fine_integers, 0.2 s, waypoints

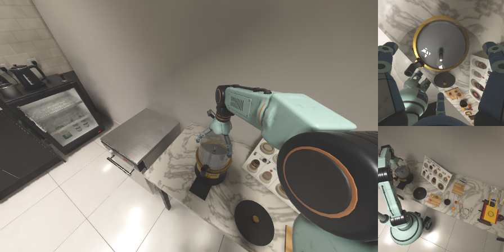R 456 343 271, -1 1 -100, 49 -87 -1, 142, tips 0 -91 140, 78 44 141, -78 44 141. Base. Camera 44 253 744, 63 38 -68, 52 -86 0
45612,34336,27081,-30344,-7867,71,14210,0,-9113,14022,7807,4368,14052,-7777,4407,14076,0,0,0

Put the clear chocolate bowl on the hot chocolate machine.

45576,34187,25581,-30424,-7895,145,14210,-100,-4708,14928,5368,1975,14876,-5183,1514,14882,-5,0,1
